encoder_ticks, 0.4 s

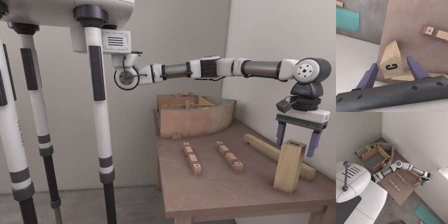R joints 18 98 94 66 81 89 83, 646 -496 148, 0 0 -100, -23 97 0, 71. Torso joints 600. Base. Camera 110 -807 386, 36 89 -27, 93 -37 2
2248,3166,3120,2799,2967,3063,2994,71,600,0,0,2048

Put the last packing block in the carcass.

2248,3165,3121,2801,2967,3062,2993,31,600,0,0,2048
